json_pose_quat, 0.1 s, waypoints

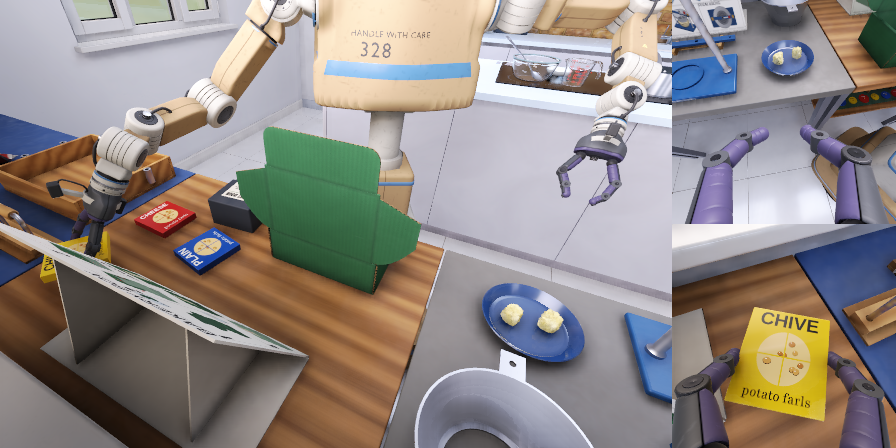R 438 -684 859, 38 -49 -78, -79 -61 0, 95, tips 0 -57 146, 0 55 148. L 344 388 942, 59 -41 -70, -57 -82 0, 36, tips 0 27 146, 0 -25 146. Base. Camera 937 -177 1319, -79 3 -61, 2 100 2
{"right": {"position": [0.438, -0.684, 0.859], "rotation": [0.144, 0.847, -0.416, 0.296], "gripper": 0.095, "thumb": [0.000, -0.057, 0.146], "index": [0.000, 0.055, 0.148]}, "left": {"position": [0.344, 0.388, 0.942], "rotation": [0.117, 0.879, -0.277, 0.370], "gripper": 0.036, "thumb": [0.000, 0.027, 0.146], "index": [0.000, -0.025, 0.146]}, "base": [0.000, 0.000, 0.000]}

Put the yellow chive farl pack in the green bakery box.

{"right": {"position": [0.389, -0.651, 0.889], "rotation": [0.121, 0.877, -0.325, 0.332], "gripper": 0.081, "thumb": [0.000, -0.037, 0.147], "index": [0.000, 0.024, 0.145]}, "left": {"rotation": [0.121, 0.878, -0.277, 0.372], "gripper": 0.035, "thumb": [0.000, 0.027, 0.145], "index": [0.000, -0.026, 0.146]}, "base": [0.000, 0.000, 0.001]}
